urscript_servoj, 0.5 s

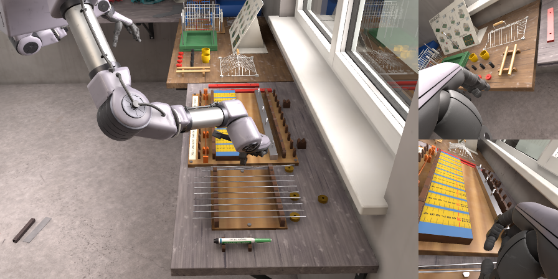R joints -13 44 89 81 -40 -41, 406 -443 45, 9 21 -97, 92 35 16, 3, tips 15 33 109, 22 60 110, 5 43 74, -11 40 66, -27 38 59. L joints 1 27 112 23 -75 10, 487 386 190, 0 0 -100, -100 0 0, 96, tips 15 12 123, 26 -105 124, 5 -106 125, -16 -106 122, -40 -102 103. Torso joints 571. Base. Camera -317 -1133 743, 54 65 -53, 76 -65 -1
servoj([-0.2261, 0.7595, 1.5475, 1.4219, -0.6992, -0.7153]) # right
rq_move(246) # right
set_thumb([0.015, 0.033, 0.109]) # right
set_index([0.022, 0.060, 0.110]) # right
set_middle([0.005, 0.043, 0.074]) # right
set_ring([-0.011, 0.040, 0.066]) # right
set_little([-0.027, 0.038, 0.059]) # right
servoj([0.0261, 0.4718, 1.9557, 0.3939, -1.3019, 0.1750]) # left
rq_move(0) # left
set_thumb([0.015, 0.012, 0.123]) # left
set_index([0.026, -0.105, 0.124]) # left
set_middle([0.005, -0.106, 0.125]) # left
set_ring([-0.016, -0.106, 0.122]) # left
set_little([-0.040, -0.102, 0.103]) # left
set_torso([0.571])
set_base([0.000, 0.000, 0.0000])

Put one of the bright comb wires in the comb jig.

servoj([-0.1692, 0.6959, 1.4335, 1.4431, -0.7217, -0.8306]) # right
rq_move(245) # right
servoj([0.0261, 0.4707, 1.9559, 0.3933, -1.3023, 0.1748]) # left
set_base([0.000, 0.000, 0.0001])
